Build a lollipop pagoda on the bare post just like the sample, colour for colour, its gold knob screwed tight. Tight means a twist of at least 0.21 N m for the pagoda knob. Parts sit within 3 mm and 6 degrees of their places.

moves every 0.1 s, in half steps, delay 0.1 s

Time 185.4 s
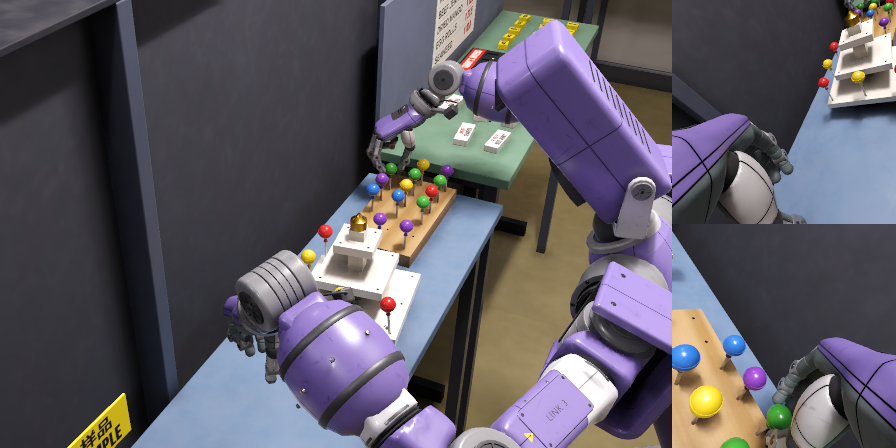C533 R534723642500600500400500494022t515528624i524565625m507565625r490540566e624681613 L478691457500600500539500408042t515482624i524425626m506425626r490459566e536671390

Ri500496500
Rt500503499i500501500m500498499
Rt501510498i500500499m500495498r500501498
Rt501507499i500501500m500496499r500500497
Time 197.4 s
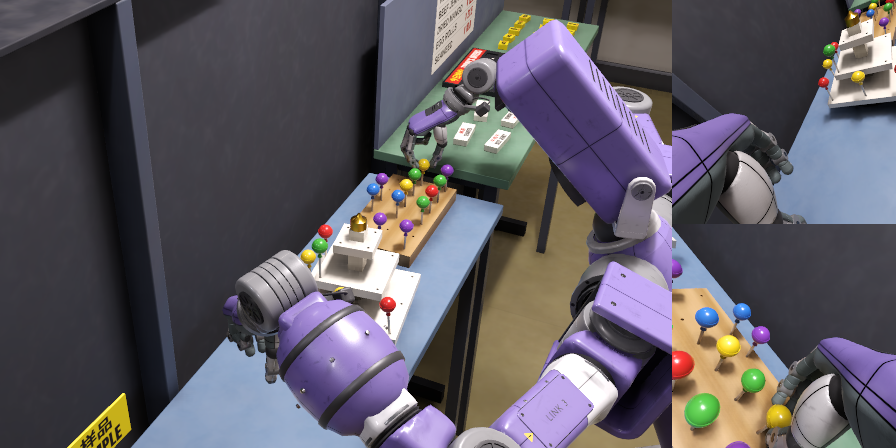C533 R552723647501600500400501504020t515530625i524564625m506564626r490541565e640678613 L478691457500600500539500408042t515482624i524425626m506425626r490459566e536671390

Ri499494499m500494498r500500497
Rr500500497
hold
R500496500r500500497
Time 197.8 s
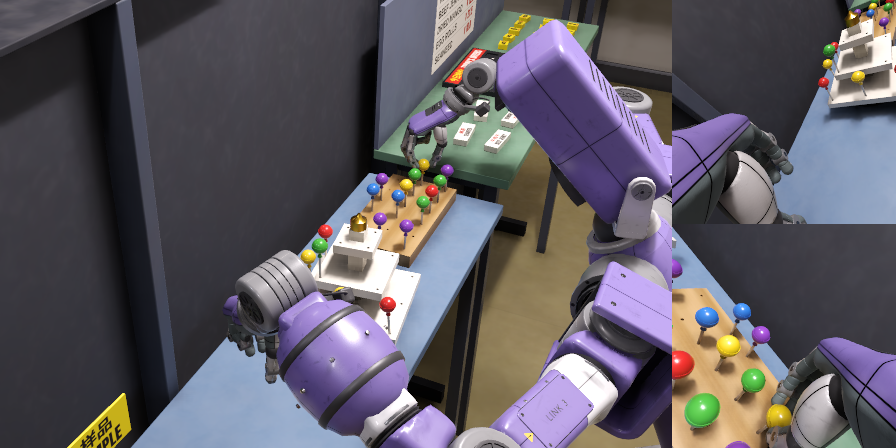C533 R552723647501600500400501504019t515530625i524564626m507563626r490541561e640678613 L478691457500600500539500408042t515482624i524425626m506425626r490459566e536671390

R500474500
R499448496500498500500r500501497
R502424475500488500500
R504414451500478500500
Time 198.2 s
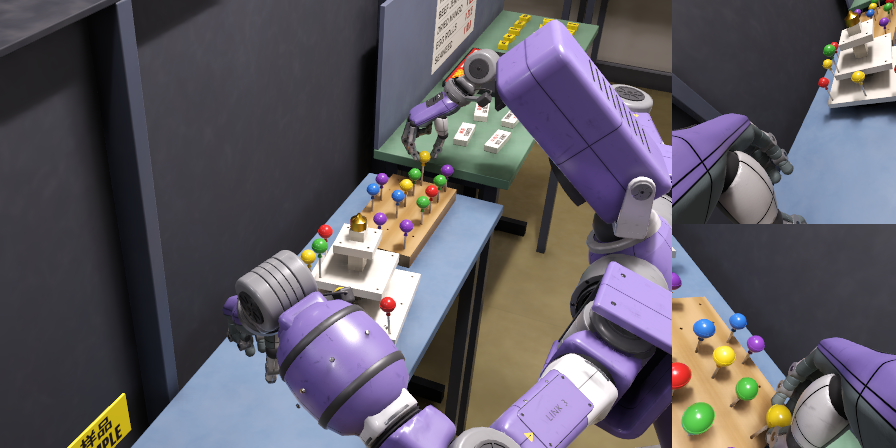C533 R552713645500600500400500500019t515530625i524564626m507563626r490541558e640676613 L478691458500600500539500408042t515482624i524425626m506425626r490459566e536671390

R506416430500470500500t502510497m500496498r500501498
R505422420500466500500
R500430419500464500500e496478499 Le500500502
R494430418498462500500
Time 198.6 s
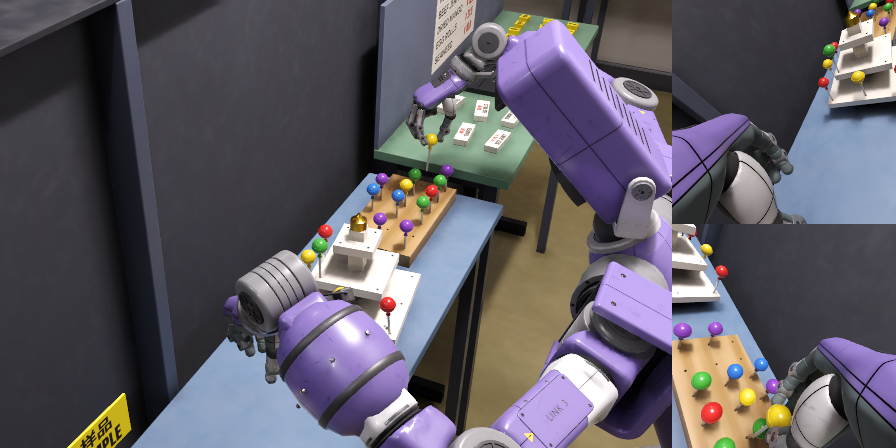C533 R553697630500600501402500478019t515530624i524564626m507563625r490542556e641673613 L478691457500600500539500408042t515482624i524425626m506425626r490459566e536671390

R490442415498462498500
R483458410498462498500
R480482408500462500500
R482496408500462500500
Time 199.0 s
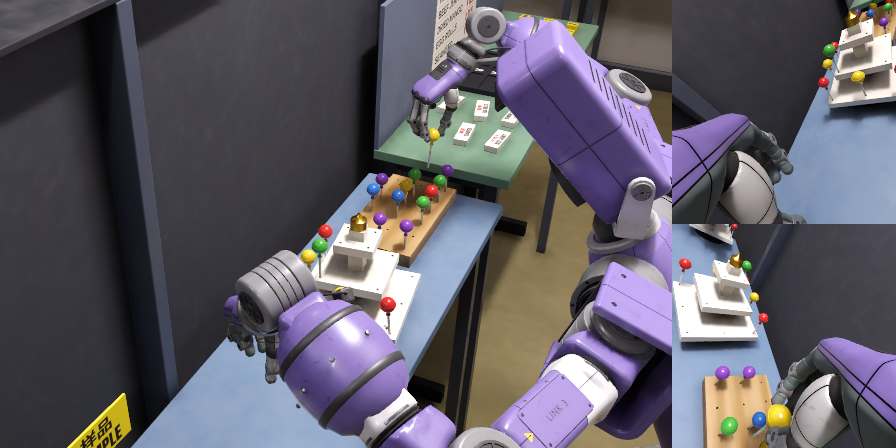C533 R550688612500600501412500452019t515530624i524564626m507563625r490542556e635670613 L478691457500600500539500408042t515482624i524425626m506425626r490459566e536671390

R485508409498462500500
R487514409498462500500e476498500
R487518411498462500500e474498500
R487520413500462500500e469498499
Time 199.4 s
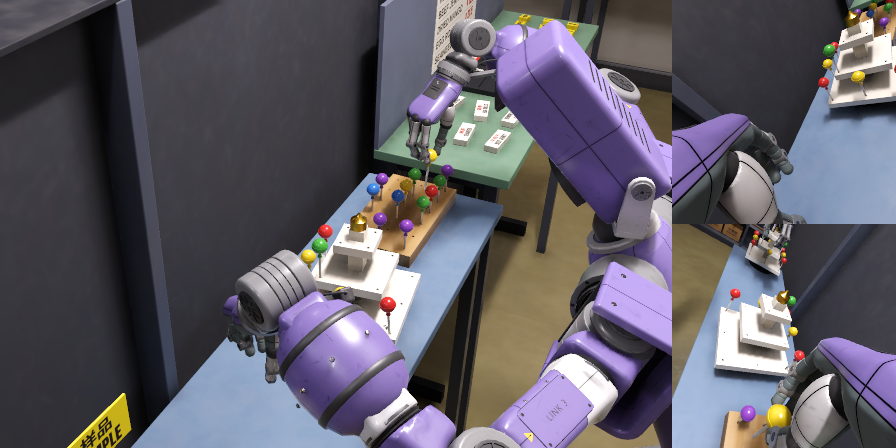C533 R547690593500600500428500430019t515530624i524564626m507563625r490542556e630669613 L478691457500600500539500408042t515482624i524425626m506425626r490459566e536671390

R487522411500462500500
R487524409498464498500
R488526407498462498500
R488528407500462500500
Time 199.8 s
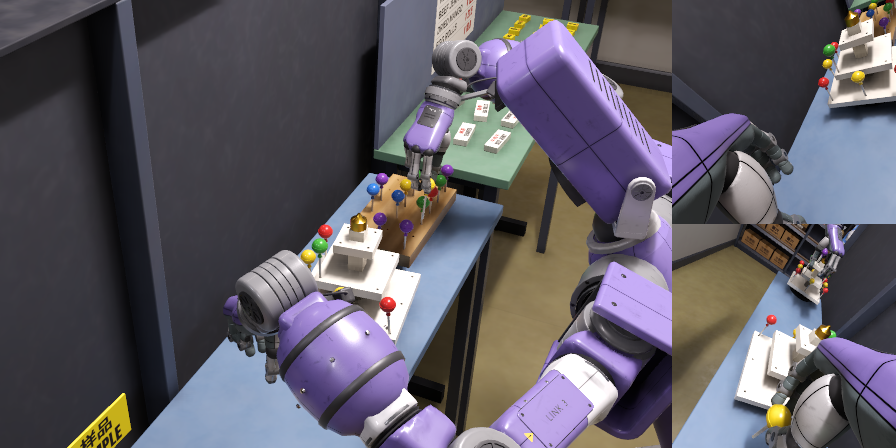C533 R545695574501600500450500414019t515530624i524564626m507563625r490542556e621670613 L478691457500600500539500408042t515482624i524425626m506425626r490459566e536671390

R487530401500462502500e444502491
R486532397498464500500e437500486
R488534396498466500500
R489534398500470500500
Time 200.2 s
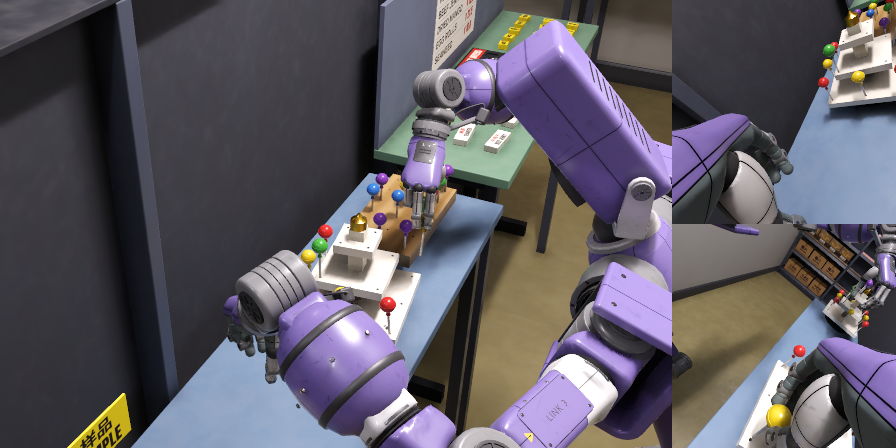C533 R542702552500600500474500403019t515530624i524564626m507563625r490542556e607671610 L478691457500600500539500408042t515482624i524425626m506425626r490459566e536671390

R489530413500476500500
R492526430498482500500
R495516460498490500500
hold
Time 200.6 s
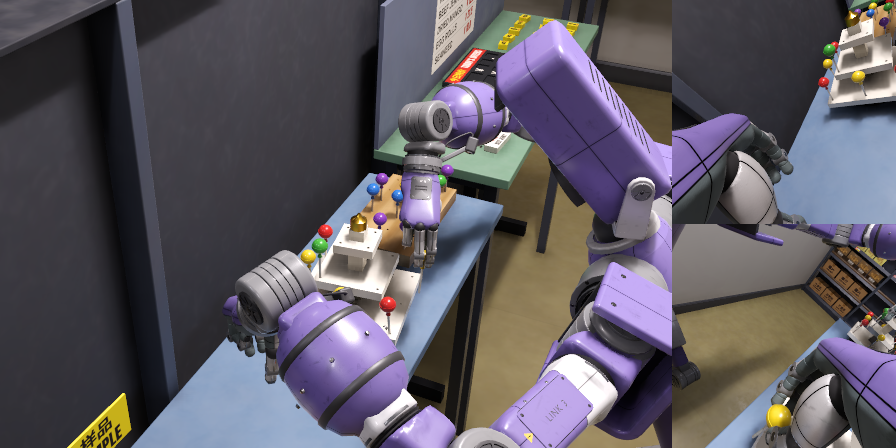C533 R540707538500600500488500401019t515530624i524564626m507563625r490542556e597673606 L478691457500600500539500408042t515482624i524425626m506425626r490459566e536671390

hold
hold
R500500500
R498498500
R492492499
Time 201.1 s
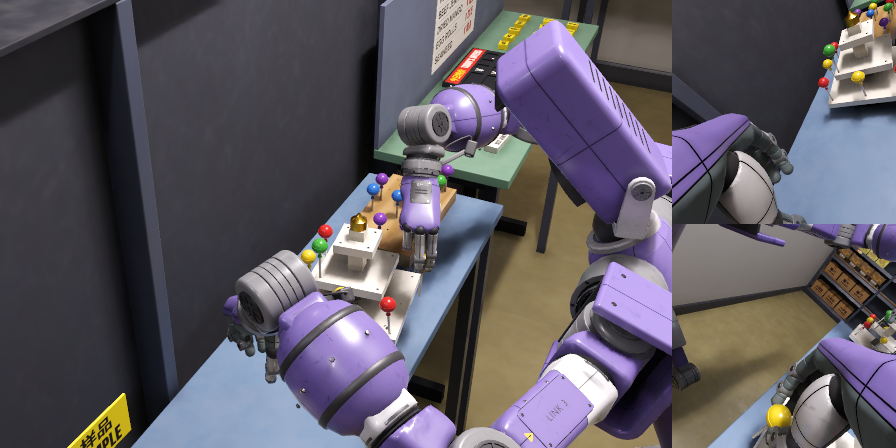C533 R540707538500600500488500401019t515530624i524564626m507563625r490542556e597673606 L478691457500600500539500408042t515482624i524425626m506425626r490459566e536671390

R485488496
R477492496
R473498496e480494489
R477510496e484494491
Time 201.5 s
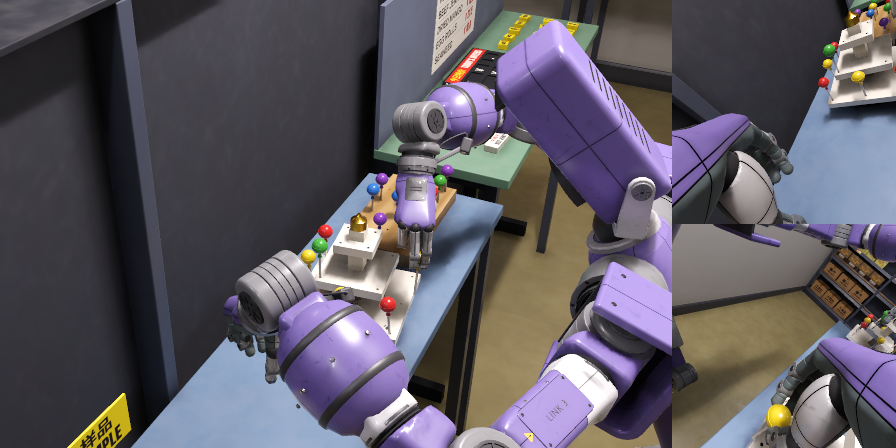C533 R537706537500600500488500401019t515530624i524564626m507563625r490542556e593672604 L478691457500600500539500408042t515482624i524425626m506425626r490459566e536671390

R483518497e489502494
R487516498
R490512500
R494508499
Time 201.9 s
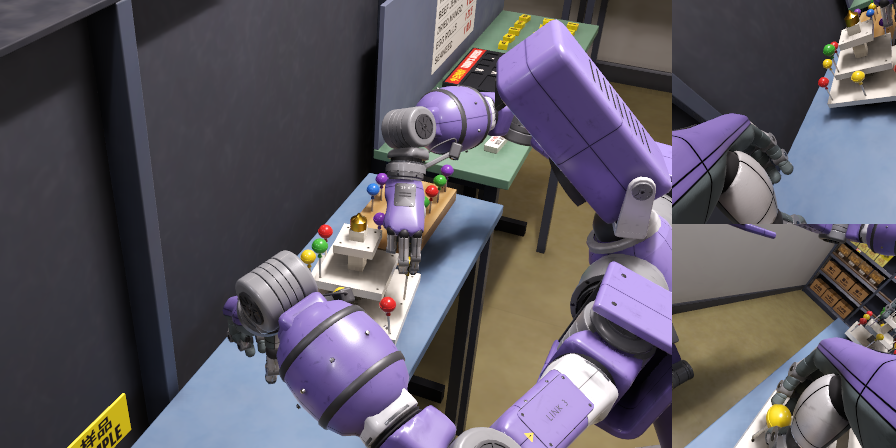C533 R533708537500600500488500401019t515530624i524564626m507563625r490542556e591673603 L478691457500600500539500408042t515482624i524425626m506425626r490459566e536671390

R500508500
R502508500
R500508500
hold
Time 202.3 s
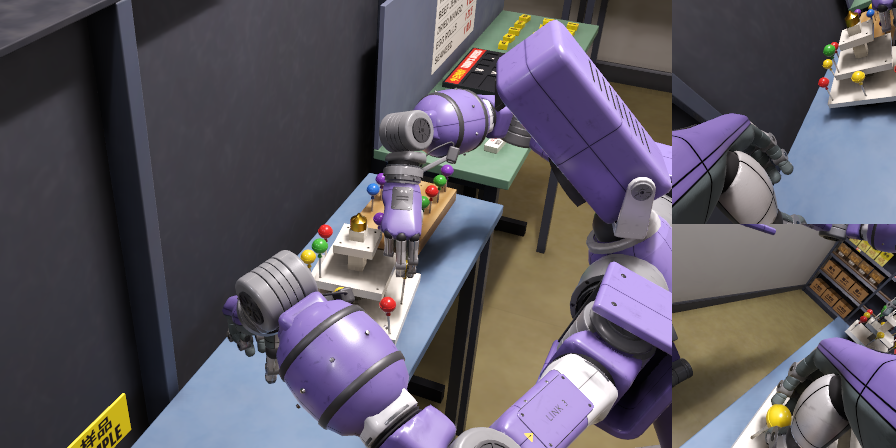C533 R533710536500600500488500401019t515530624i524564626m507563625r490542556e591674603 L478691457500600500539500408042t515482624i524425626m506425626r490459566e536671390

hold
R500500500
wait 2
R497506496501500496500
R495510493503500491500
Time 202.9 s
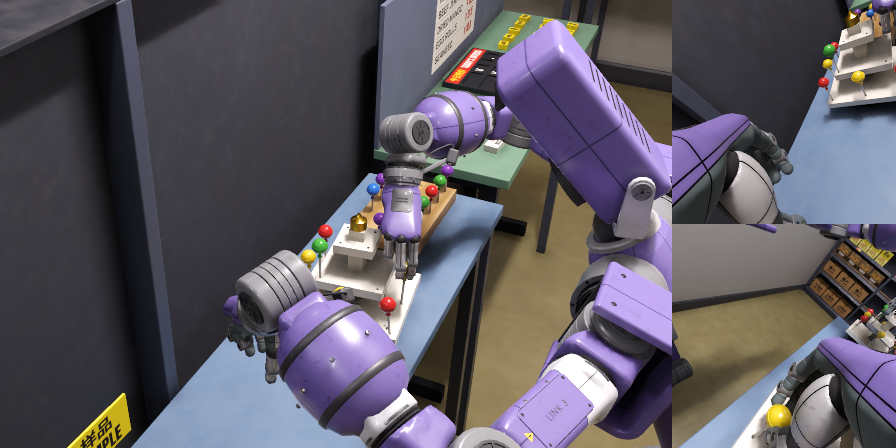C533 R533711536501600500488500401019t515530624i524564626m507563625r490542556e590674603 L478691458500600500539500408042t515482624i524425626m506425626r490459566e536671390

R495508493501500492500
Ri499494498m499496499r500501500
R502500500
hold
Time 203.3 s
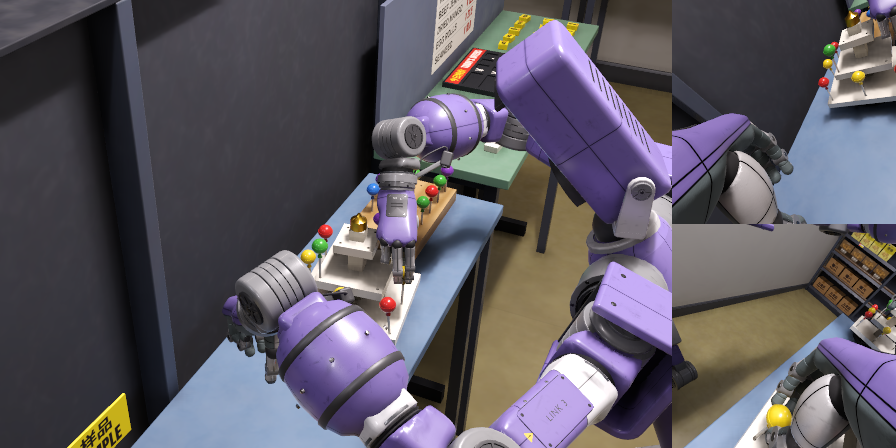C533 R532712535505600501488501401019t515530624i524564626m506563625r490543556e588674602 L478691458500600500539500408042t515482624i524425626m506425626r490459566e536671390

R500500500t501509498m500497499
R500504500t501507498i499495498
R500506500t501507499m500498500r500499501
R500506500t501506499i499496499r500499502
